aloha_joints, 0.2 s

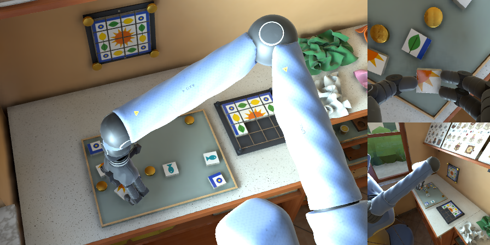R joints 116 3 -110 110 -63 17 -15, 595 176 45, 0 1 -100, -85 -52 -1, 36, tips 0 -30 159, 15 28 160, -15 28 160. Torso joints 552. Base. Camera -117 233 1358, 55 -19 -81, -31 -95 1
[2.018, 0.048, -1.923, 1.922, -1.107, 0.302, -0.256, 0.23, 0.000, -0.030, 0.159, 0.015, 0.028, 0.160, -0.015, 0.028, 0.160, 0.552, 0.000, 0.000, 0.000]

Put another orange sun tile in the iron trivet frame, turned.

[2.024, 0.134, -1.938, 1.964, -1.123, 0.302, -0.255, 0.14, 0.000, -0.023, 0.156, 0.015, 0.022, 0.158, -0.015, 0.023, 0.158, 0.551, 0.000, 0.000, 0.000]
